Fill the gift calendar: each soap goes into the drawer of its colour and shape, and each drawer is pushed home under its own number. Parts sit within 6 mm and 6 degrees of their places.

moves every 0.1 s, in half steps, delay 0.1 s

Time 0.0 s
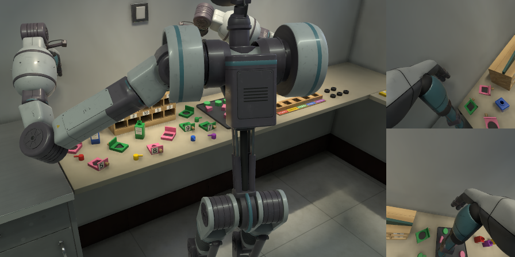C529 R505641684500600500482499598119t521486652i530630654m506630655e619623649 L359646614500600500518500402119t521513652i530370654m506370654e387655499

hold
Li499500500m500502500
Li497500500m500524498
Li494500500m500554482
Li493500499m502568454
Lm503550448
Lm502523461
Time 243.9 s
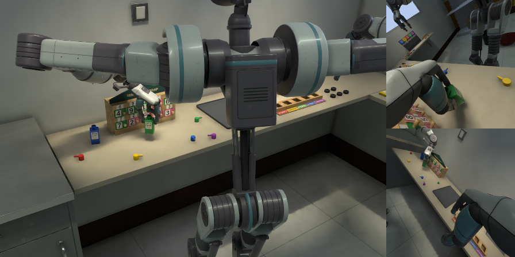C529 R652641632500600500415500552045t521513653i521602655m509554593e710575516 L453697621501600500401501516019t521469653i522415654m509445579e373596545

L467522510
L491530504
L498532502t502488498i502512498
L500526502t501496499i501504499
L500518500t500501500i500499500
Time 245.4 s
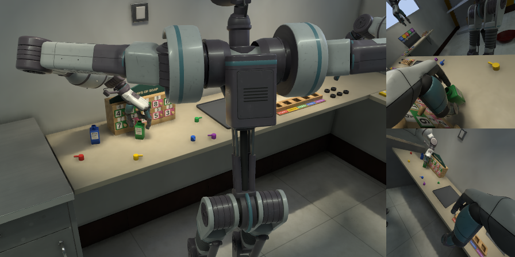C529 R652641632500600500415500552045t521513653i521602655m509554593e710575516 L444706624500600500401500515036t521481653i521403655m509446589e373598546

Rt500492500i500508500 L500468500
Rt500489500i500511500 L495446495m500500501e493480474
Rt500490500i500510500 L486432489500496500500t500501500i500499500e492476462
L474432478500486500500t500505500i500495500
L462440468498474500500t500508500i500492500
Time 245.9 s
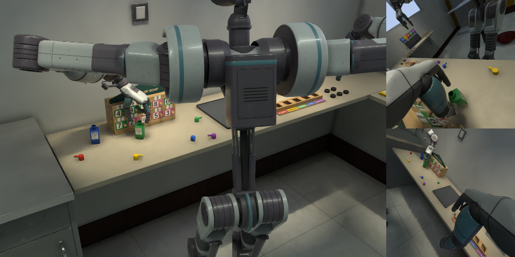C529 R652641633500600500415500552063t521502653i521615655m509554593e710575516 L442694623500600500401500513037t521482653i521402655m509446592e371594537

L446444452498458500500t500511500i500490500
L430444441500446500500t500511500i500489500
L422446431500438500500t500512500i500489500
L420448431500438500500i500492500
L417450428500436500500
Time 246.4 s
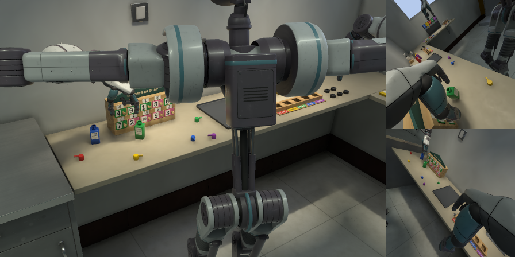C529 R652641633500600500415500552066t521499653i521616655m509554593e710575516 L427680610500600500403500475058t521495653i521388655m509446592e370596505

L413450427500432500500
L415452427500436500500
L422456433500446500500
L439468447500464500500
L458478465500484500500e527508448
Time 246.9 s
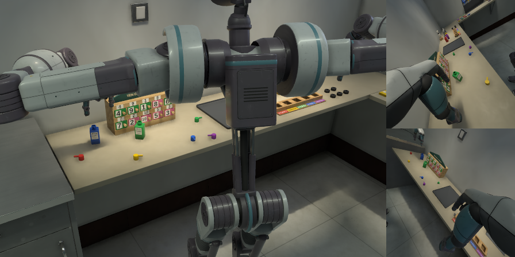C529 R652641632500600500415500552066t521499653i521616655m509554593e710575516 L406667591500600500432500427065t521500653i521384655m509446592e382601463

L477488483498496502500e512512480
Le502506498
hold
hold
hold
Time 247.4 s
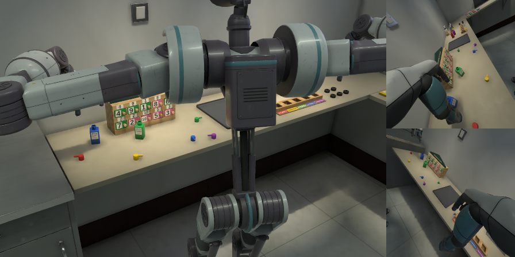C529 R652641633500600500415500552066t521499653i521616655m509554593e710575516 L400664586500600500438500422065t521500653i521384655m509446592e386603457

hold
hold
hold
hold
hold
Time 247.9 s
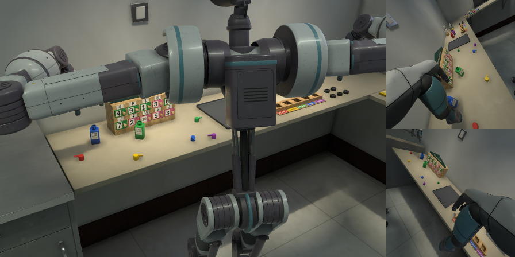C529 R652641632500600500415500552066t521499653i521616655m509554593e710575516 L400664586500600500438500422065t521500653i521384655m509446592e385603457

hold
hold
hold
hold
hold
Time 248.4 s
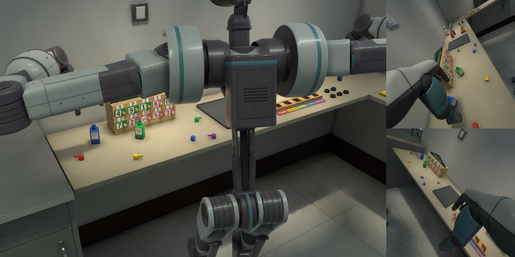C529 R652641632500600500415500552066t521499653i521616655m509554593e710575516 L400664586500600500438500422065t521500653i521384655m509446592e385603457

hold
hold
hold
hold
hold
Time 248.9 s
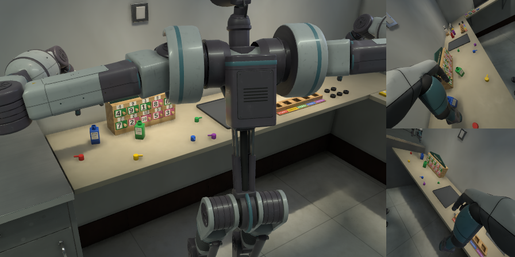C529 R652641632500600500415500552066t521499653i521616655m509554593e710575516 L400664586500600500438500422065t521500653i521384655m509446592e385603457

done
